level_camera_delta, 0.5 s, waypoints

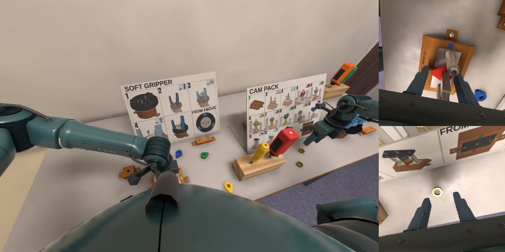R 544 497 355, 1 100 0, 96 -1 28, 45. L -79 508 185, 1 100 0, -29 0 96, 50. Base. Head -8 48. Camera 568, 0 74 67, 100 0 0

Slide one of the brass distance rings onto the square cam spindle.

R500499500 L490410500501499500500 B499500500 E500499
